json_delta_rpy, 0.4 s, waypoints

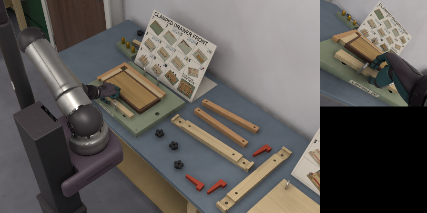R 380 330 53, 29 1 -96, 96 3 29, 30, tips 15 24 124, 23 69 125, 7 70 125, -10 40 65, -22 40 57. Base. Camera -388 -896 1440, 46 53 -71, 75 -66 0

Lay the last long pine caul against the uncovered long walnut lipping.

{"arm": {"position": {"x": 16.4, "y": -8.0, "z": 3.6}, "rotation": {"roll": 0.0, "pitch": -8.0, "yaw": 0.0}, "thumb": {"thumb_x": 0.1, "thumb_y": -0.3, "thumb_z": 0.0}, "index": {"index_x": 0.0, "index_y": -0.1, "index_z": 0.0}, "middle": {"middle_x": 0.0, "middle_y": 0.3, "middle_z": 0.0}, "ring": {"ring_x": 0.0, "ring_y": 0.0, "ring_z": 0.7}, "little": {"little_x": 0.2, "little_y": 0.0, "little_z": 0.8}}, "base": {"forward": 0.0, "left": 0.1, "turn_left": 0.0}}
